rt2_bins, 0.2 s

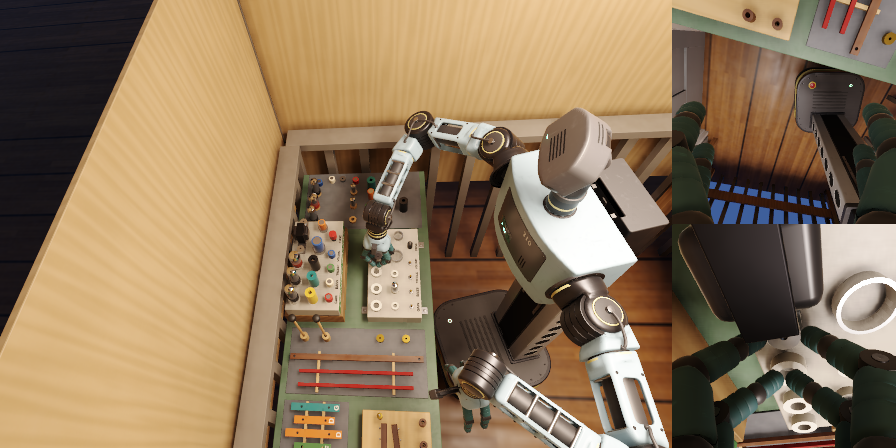R 434 -185 898, 9 19 -98, -90 43 0, 23, tips 18 -20 130, 19 20 131, -19 9 127, -19 -8 127. L 340 300 1120, 0 0 -100, 0 -100 0, 112, tips 19 66 131, 19 -66 131, -19 -66 131, -19 66 131. Base. Camera 537 432 2176, 0 -53 -85, -97 19 -12

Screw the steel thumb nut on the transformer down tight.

0 125 128 128 128 128 167 177 129 124 129 128 130 129 128 135 130 128 120 130 128 128 128 128 128 128 0 128 128 128 128 128 128 128 128 128 128 128 128 128 128 128
